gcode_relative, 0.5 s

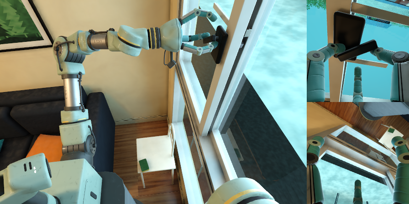R 422 -96 1453, 0 0 -100, 0 100 0, 142, tips 0 -82 147, 71 41 147, -71 41 147. L 526 363 1662, 100 0 0, 0 74 -67, 59, tips 0 36 146, 35 -18 147, -33 -19 147. Camera 324 -108 1936, 3 64 -77, 99 -10 -5

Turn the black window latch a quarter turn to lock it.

T1 G91 G1 X0.0 Y-0.1 Z0.0
T2 G91 G1 X0.2 Y-7.2 Z-12.5 A-29.3 B0.2 C-0.1 S57.0
T2 M100 (index) -3.0 -0.7 -0.4
